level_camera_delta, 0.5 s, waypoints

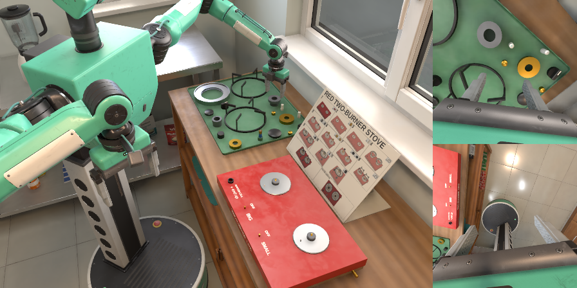R -214 573 551, 0 100 1, -73 0 -69, 110. L 209 924 1427, 0 100 0, 72 0 -69, 70. Base. Camera 1055, -4 65 76, 100 6 0

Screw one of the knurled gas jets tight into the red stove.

R500500500 L501569501500500499464
